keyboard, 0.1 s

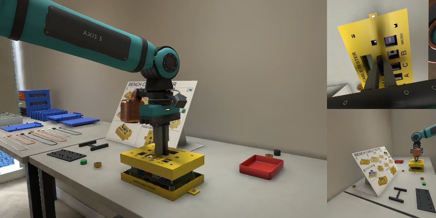R -11 189 630, 0 100 0, -67 0 -74, 11. Camera 281, 0 13 99, 100 3 0

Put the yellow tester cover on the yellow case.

> x11
